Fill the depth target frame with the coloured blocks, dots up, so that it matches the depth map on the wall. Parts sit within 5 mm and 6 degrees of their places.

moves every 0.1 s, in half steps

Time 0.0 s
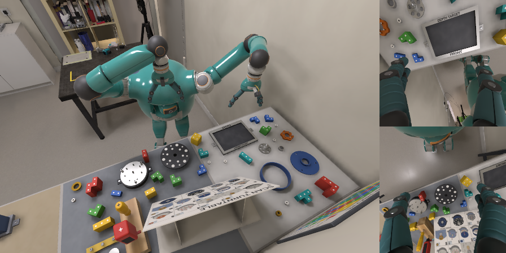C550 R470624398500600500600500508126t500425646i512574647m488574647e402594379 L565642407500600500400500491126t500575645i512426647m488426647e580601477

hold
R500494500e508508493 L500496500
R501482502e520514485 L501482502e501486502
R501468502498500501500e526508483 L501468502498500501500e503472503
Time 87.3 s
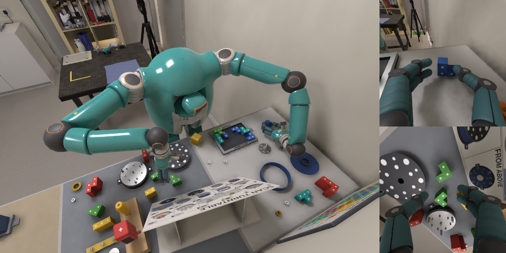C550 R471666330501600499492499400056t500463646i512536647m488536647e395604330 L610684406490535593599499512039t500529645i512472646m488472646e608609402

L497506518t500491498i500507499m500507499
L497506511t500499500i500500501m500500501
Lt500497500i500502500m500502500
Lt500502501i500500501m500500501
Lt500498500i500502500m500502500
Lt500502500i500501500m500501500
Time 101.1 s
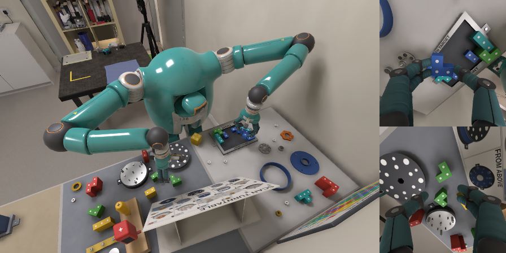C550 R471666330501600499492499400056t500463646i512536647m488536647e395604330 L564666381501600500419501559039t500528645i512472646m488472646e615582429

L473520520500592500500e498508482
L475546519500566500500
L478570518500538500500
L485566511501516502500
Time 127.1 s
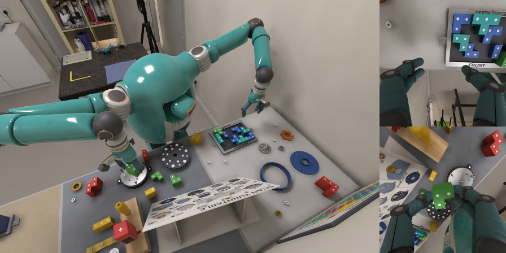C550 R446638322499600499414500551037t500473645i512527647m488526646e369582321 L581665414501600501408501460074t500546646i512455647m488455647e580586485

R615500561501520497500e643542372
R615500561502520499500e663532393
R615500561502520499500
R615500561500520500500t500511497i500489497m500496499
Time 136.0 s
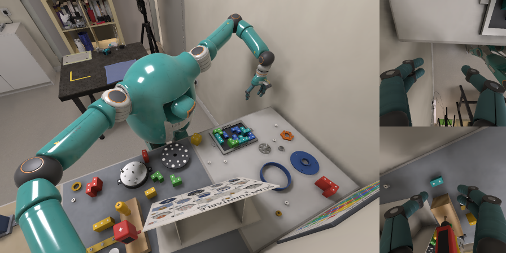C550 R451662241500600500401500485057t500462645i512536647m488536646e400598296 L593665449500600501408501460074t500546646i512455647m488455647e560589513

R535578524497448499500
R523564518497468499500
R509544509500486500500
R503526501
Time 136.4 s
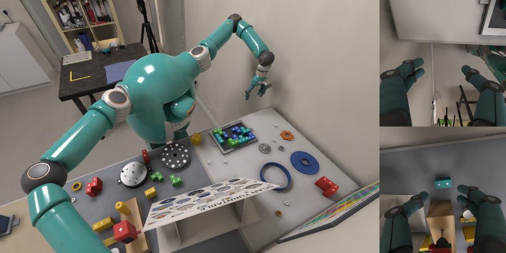C550 R455674244500600500406500465057t500462645i512536647m488536646e400603295 L593665449500600501408501460074t500546646i512455647m488455647e560589514

R502514499
R500506500
hold
hold
hold
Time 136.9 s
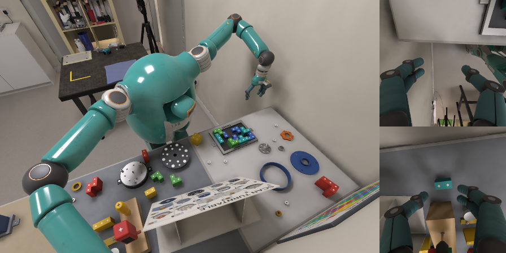C550 R455675243501600500406500465057t500462645i512536647m488536646e401604295 L593665449500600501408501460074t500546646i512455647m488455647e560589514

R501520496499492498500t500502500i500498500m500499500
R501538491499484498500t500506500i500496500m500496500
R502542493500488500500t500502500i500498500m500499500
R501534496t500505500i500496500m500495500
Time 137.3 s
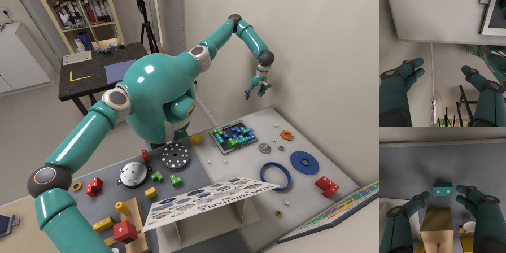C550 R455682242501600500409501458051t500466645i512534647m488534646e402607295 L593665449500600501408501460074t500546646i512455647m488455647e560589513

R501524497t500498500i500501500m500501500
R500514500i500501500
Rm500502500
hold
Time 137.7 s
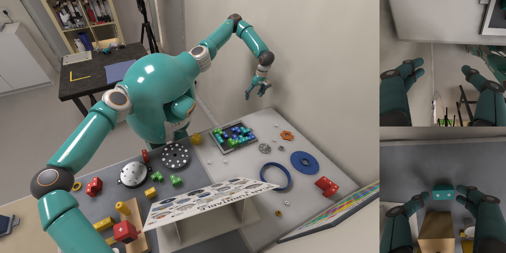C550 R455685242501600499409501458053t500464645i512534647m488534646e403609294 L593665449500600501408501460074t500546646i512455647m488455647e560589514

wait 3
R500504500t500505500i500495500m500495500
R500506500
R500506500i500495500
Rt500505500i500495500m500495500
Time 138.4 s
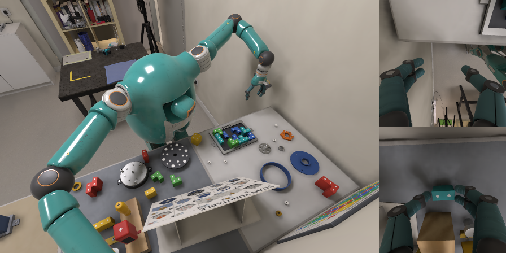C550 R455686242501600499409501458045t500468645i512530647m488530646e403609294 L593665449500600501408501460074t500546646i512455647m488455647e560589513

Rt500505500i500495500m500496500
Ri500495500m500496500
Rt500502500i500498500m500499500
R501494502t500506498i500496498m500496499
R501474502t500510497i500493498m500493498
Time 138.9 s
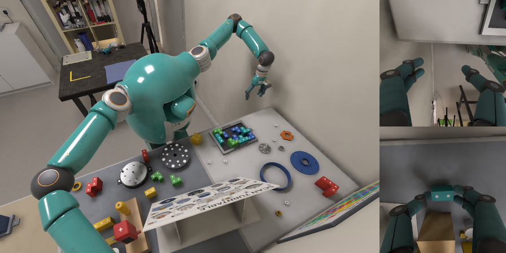C550 R455685242501600500409501458041t500471646i512528647m488528647e403609294 L593665449500600501408501460074t500546646i512455647m488455647e560589513

R500444500t500511497i500492498m500492498
R500410500t500511497i500491498m500491498
R500386500
R500372500e498450507
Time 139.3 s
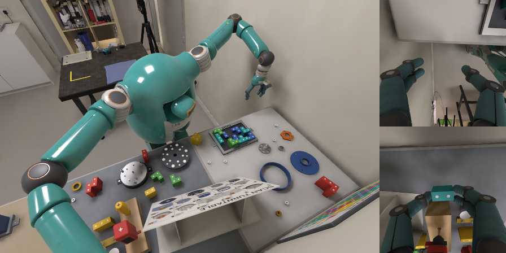C550 R455668242501600499409501458039t500472645i512527646m488528646e401602296 L593665449500600500408501460074t500546646i512455647m488455647e560589514

R500370500e504450507
R500370500
R500372500
R500370500
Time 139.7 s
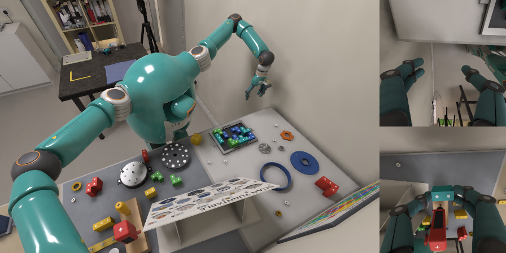C550 R454640242501600499409501458039t500472645i512527646m488528646e402592297 L593665449500600501408501460074t500546646i512455647m488455647e560589513

R503370501
R505372509
R514380523
R535412554e516454511
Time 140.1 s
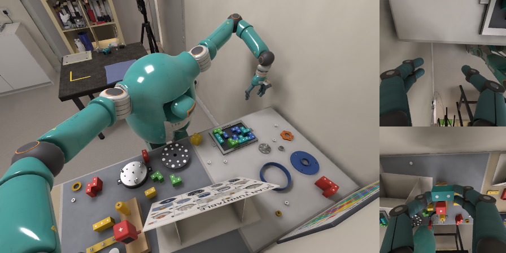C550 R456612245501600499409501458039t500472645i512527646m488528646e409583298 L593665449500600501408501460074t500546646i512455647m488455647e560589513

R554448585e491458518
R562478606e485470513
R566492611e491482509
R569502612e503490503
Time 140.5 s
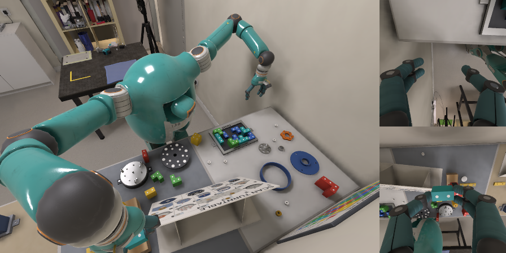C550 R468605266500600498409500458039t500472645i512527646m488528646e408577300 L593665449500600500408501460074t500546646i512455647m488455647e560589514

R571502613e513490502
R571504613e527488499
R571500613e534484501
R571504613e546486499
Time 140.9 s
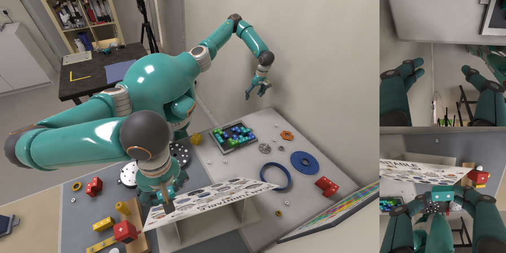C550 R482605290500600498409499458039t500472645i512527646m488528646e413574301 L593665449500600501408501460074t500546646i512455647m488455647e560589513

R571500611e554480503
R569502612
R569500612
R569500612
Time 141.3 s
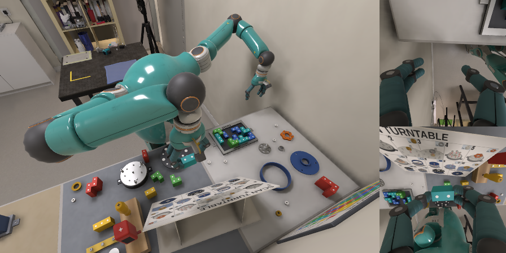C550 R497605314500600498409499458039t500472645i512527646m488528646e426569302 L593665449500600500408501460074t500546646i512455647m488455647e560589514

R571500611
R569500612e589472532
R569500612e585470539
R569500612
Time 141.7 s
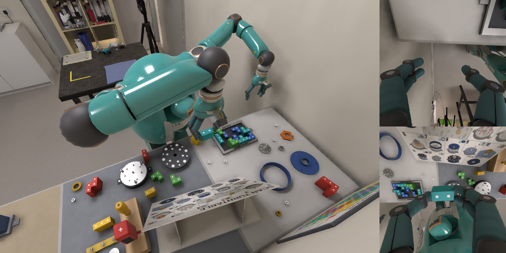C550 R511605338500600499409499458039t500472645i512527646m488528646e444564309 L593665448500600501408501460074t500546646i512455647m488455647e560589514

R568500610
R568498610
R569500612
R569500612
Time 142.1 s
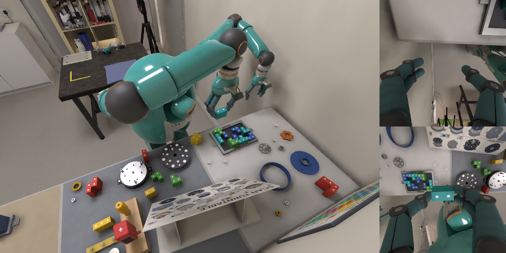C550 R526605363500600499409499458039t500472645i512527646m488528646e464560321 L593665449500600501408501460074t500546646i512455647m488455647e560589513

R569500612e578486590
R569500612
R569500612499502498500
R568504610
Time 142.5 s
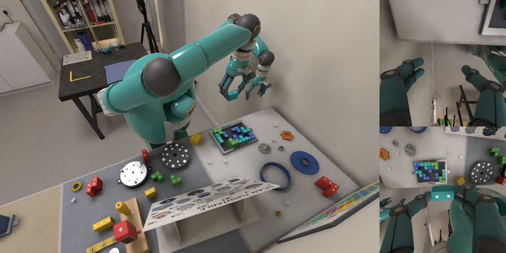C550 R540606387499600499409499459039t500472645i512527646m488528646e481559343 L593665449500600501408501460074t500546646i512455647m488455647e560589513

R565512607
R555544589
R540582565
R521612533502500499500
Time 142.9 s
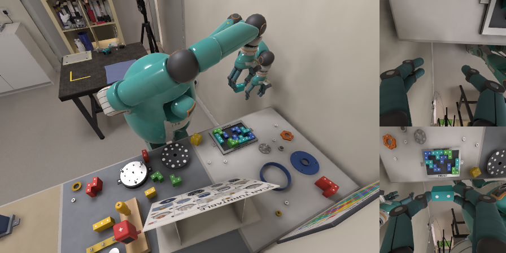C550 R552615406499600498409499459039t500472645i512527646m488528646e493565362 L593665449500600501408501460074t500546646i512455647m488455647e560589513

R507624508 L499500498
R502628499
R500630500
R500630500
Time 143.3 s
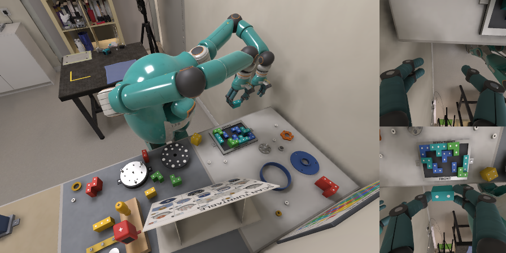C550 R553643407499600499409499459039t500472645i512527646m488528646e497577358 L593665448500600501408501460074t500546646i512455647m488455647e560589513

R500628500e519554494
R500622500
R500610500
R500578500
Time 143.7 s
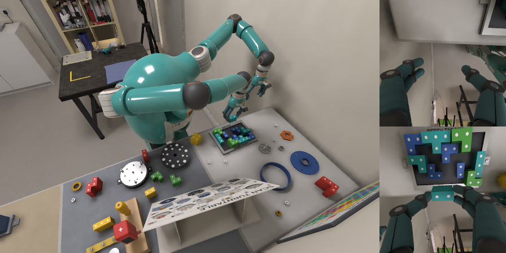C550 R553669408499600499409499459039t500472645i512527646m488528646e501589357 L593665448500600500408501460074t500546646i512455647m488455647e560589514

R500548500
R500524500
R500514500
hold
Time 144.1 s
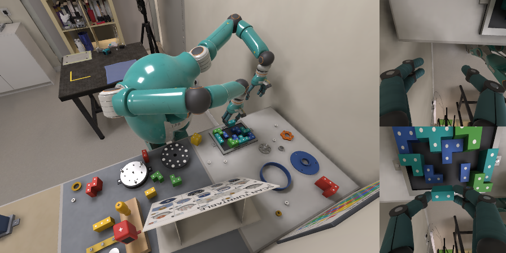C550 R553676408499600499409499459039t500472645i512527646m488528646e502594358 L593665449500600500408501460074t500546646i512455647m488455647e560589514

hold
hold
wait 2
R499508498499502498500
R497516499
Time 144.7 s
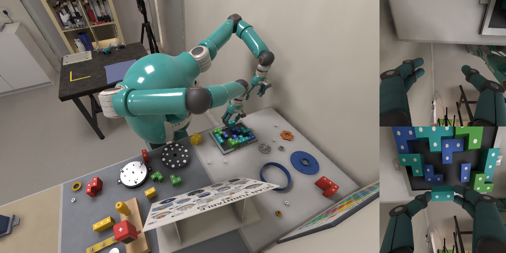C550 R553677407500600499409500460039t500472645i512527646m488528646e502594358 L593665449500600501408501460074t500546646i512455647m488455647e560589514

R497516499500502500500
R499512498
R501516497
R501524497
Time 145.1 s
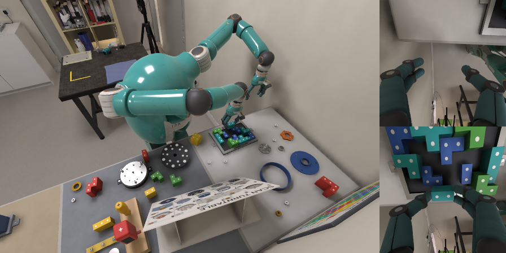C550 R553680407500600499408500460039t500472645i512527646m488528646e503595358 L593665449500600501408501460074t500546646i512455647m488455647e560589514

R500524500
R499518503
R500512500
R500508500
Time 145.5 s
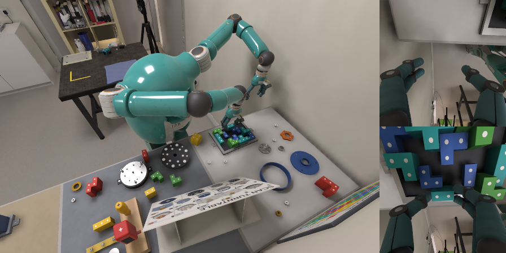C550 R553684407500600499408500460039t500472645i512527646m488528646e503598358 L593665449500600501408501460074t500546646i512455647m488455647e560589514

R500504500
hold
hold
Rt500505499i500496499m500496499
R500500500500498500500t500499500i500499500m500499500
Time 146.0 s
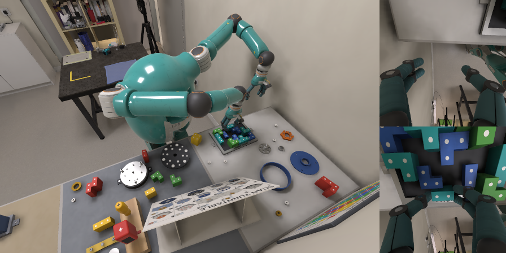C550 R553685407500600499408500460039t500472645i512527646m488528646e503598358 L593665449500600501408501460074t500546646i512455647m488455647e560589514

Rt500498500i500502500m500502500
R500496500t500498500i500503500m500503500
R500476500t500497500i500504500m500504500
R496452495500502500500t500493500i500507500m500507500
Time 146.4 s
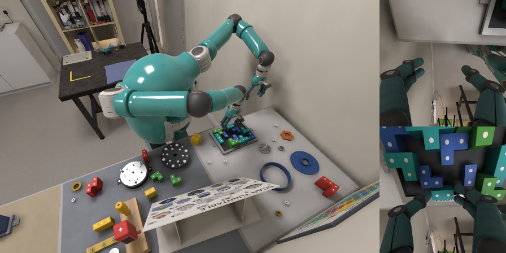C550 R553683407500600499409500459044t500469645i512530647m488530646e503597358 L593665449500600501408501460074t500546646i512455647m488455647e560589514

R482428478
R466418461i500505500
R444440434
R427472415
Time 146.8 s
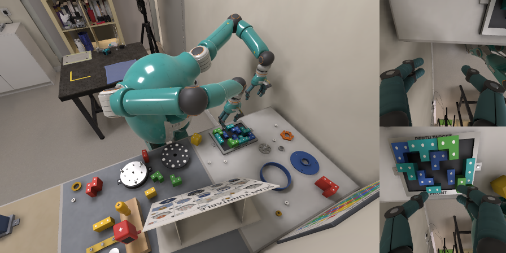C550 R546668399501600499408500460056t500463645i512536646m488536646e497585347 L593665449500600500408500460074t500546646i512455647m488455647e560589514

R420492404
R419496403e434468410
R420498404
R420498404
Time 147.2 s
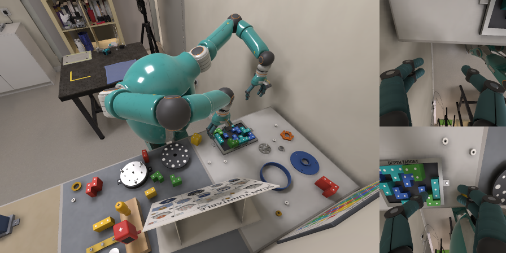C550 R529666378501600499408501460056t500463645i512536646m488536646e483578326 L593665449500600500408500460074t500546646i512455647m488455647e560589514

R417500403
R420498404
R420496404e401488436
R420496404499500503500e394490442
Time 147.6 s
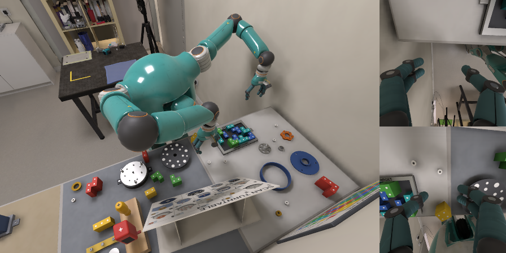C550 R512666357501600499408501460057t500463645i512536646m488536646e462575310 L593665448500600500408500460074t500546646i512455647m488455647e560589514

R420496404e386496449
R418498405e382504457
R424496409e382502468
R428500416e392508479
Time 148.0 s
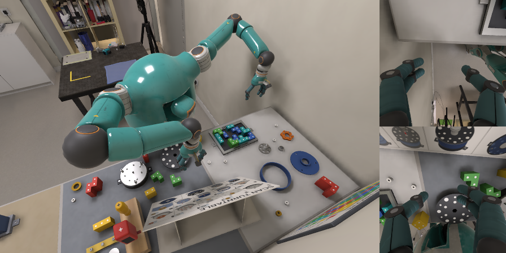C550 R495665337500600499408500460057t500463645i512536646m488536646e437576300 L593665449500600501408500460074t500546646i512455647m488455647e560589513

R445498436
R462498456
R480502477
hold
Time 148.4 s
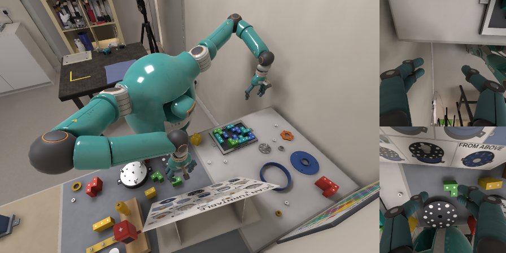C550 R486665326500600499408500460057t500463645i512536646m488536646e423577299 L593665449500600501408501460074t500546646i512455647m488455647e560589513

hold
hold
hold
B499500499
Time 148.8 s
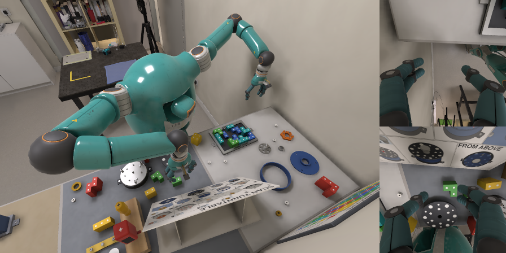C550 R486665326500600499408499460057t500463645i512536646m488536646e423577299 L593665449500600501408501460074t500546646i512455647m488455647e560589513

B493497490
B482492475
B469486458
B459481445
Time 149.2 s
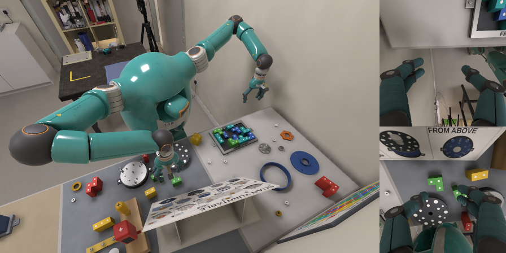C550 R469665328500600499405499469057t500463645i512536646m488536646e408577304 L586665440500600501405500469074t500546646i512455647m488455647e560589509

B452479436
B450478433
B452480436
B458482444
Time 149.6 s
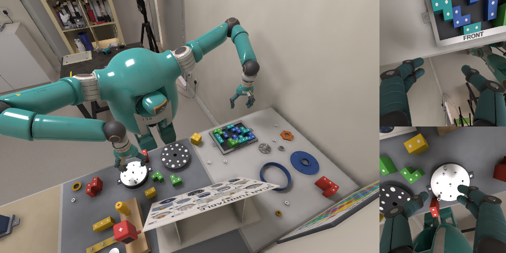C550 R430665338500600499401500487057t500463645i512536646m488536646e366577326 L566665426501600501401501487074t500546646i512455647m488455647e554589498

B467486456
B479491472
B492496489
hold
